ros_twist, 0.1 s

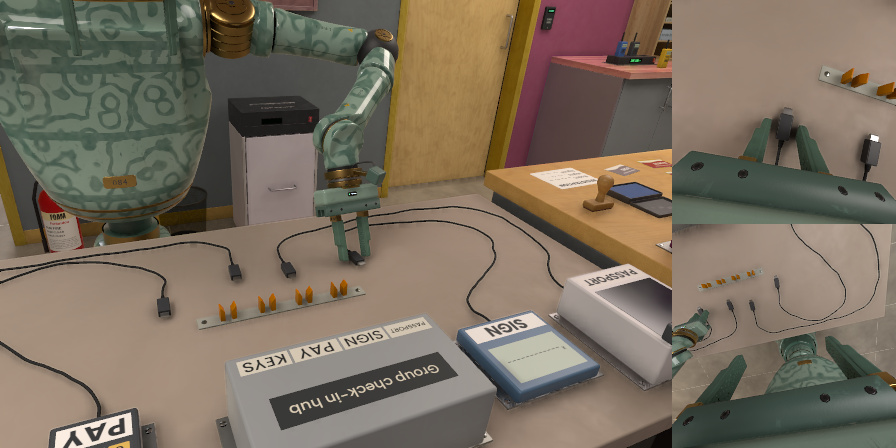R 363 46 365, 0 0 -100, 3 -100 0, 110. L 420 390 15, 43 4 -90, 11 -99 1, 36. Base. Camera 1121 55 464, -82 35 -45, 36 93 5

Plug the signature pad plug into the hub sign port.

right_twist: {linear: {x: 0.000, y: 0.000, z: 0.000}, angular: {x: 0.00, y: 0.00, z: 0.00}}
right_gripper: {position: 0.110}
left_twist: {linear: {x: 0.000, y: 0.000, z: 0.000}, angular: {x: 0.00, y: 0.03, z: 0.00}}
left_gripper: {position: 0.036}
cmd_vel: {linear: {x: 0.000, y: 0.000}, angular: {z: 0.00}}
